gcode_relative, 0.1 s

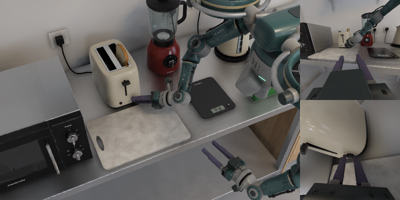R 479 -327 42, 63 -66 -40, -55 -2 -83, 23. L 336 59 88, 24 -97 0, -97 -24 4, 40. Camera 828 695 1185, -26 -63 -73, -91 40 -3

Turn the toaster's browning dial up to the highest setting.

T1 G91 G1 X-0.2 Y0.0 Z-0.5 A0.0 B-3.4 C-0.3 S19.6
